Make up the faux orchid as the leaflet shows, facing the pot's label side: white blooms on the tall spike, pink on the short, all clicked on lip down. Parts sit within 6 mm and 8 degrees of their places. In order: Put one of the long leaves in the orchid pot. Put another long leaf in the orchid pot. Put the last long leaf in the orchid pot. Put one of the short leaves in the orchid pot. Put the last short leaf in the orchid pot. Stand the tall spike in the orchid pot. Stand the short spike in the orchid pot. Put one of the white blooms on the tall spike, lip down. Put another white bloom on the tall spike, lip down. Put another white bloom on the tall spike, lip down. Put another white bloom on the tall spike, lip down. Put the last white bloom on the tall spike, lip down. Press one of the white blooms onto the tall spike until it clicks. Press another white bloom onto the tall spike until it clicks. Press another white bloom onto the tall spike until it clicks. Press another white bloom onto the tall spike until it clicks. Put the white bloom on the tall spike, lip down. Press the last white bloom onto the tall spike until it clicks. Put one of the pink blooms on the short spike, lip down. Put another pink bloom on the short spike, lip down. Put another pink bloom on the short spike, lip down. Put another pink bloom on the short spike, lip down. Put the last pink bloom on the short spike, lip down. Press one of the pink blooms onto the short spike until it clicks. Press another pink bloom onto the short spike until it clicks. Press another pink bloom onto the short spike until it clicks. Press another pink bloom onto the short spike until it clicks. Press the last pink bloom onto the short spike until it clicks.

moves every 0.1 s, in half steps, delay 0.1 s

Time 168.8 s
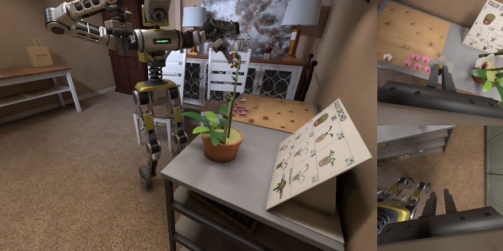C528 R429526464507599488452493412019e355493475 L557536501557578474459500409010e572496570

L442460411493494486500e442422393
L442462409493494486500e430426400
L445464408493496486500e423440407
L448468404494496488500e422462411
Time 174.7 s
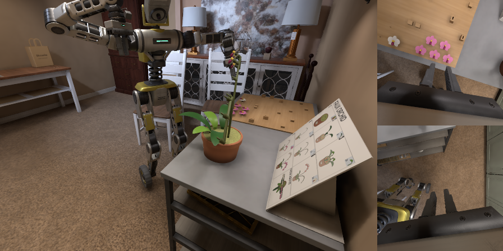C528 R428526464508599488452493412019e355493475 L576571532523597488459499409026e571511610

L554556580508504512500
L554556580508504512500
L554556580506504512500
L556556580506504512500
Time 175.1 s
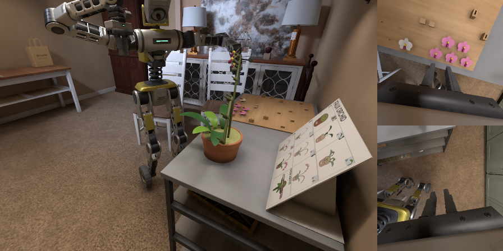C528 R428526464508599488452493412019e355493475 L588583549514599493456499410026e565516622

L554556580506504510500
L554556580506504510500
L552558579506504510500e489506512
L548560576506504508500e495508503
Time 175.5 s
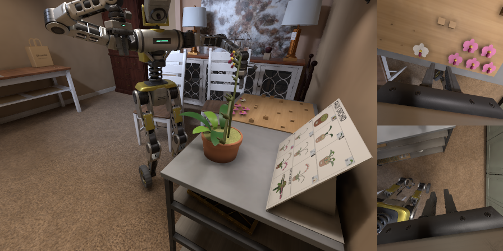C528 R428527464508599488452493412019e355493475 L600595566505600497453500412026e562517627

L541560565505504507500e506502493
L533556553505504507500e512494482
L519546533
L509534514502500502500
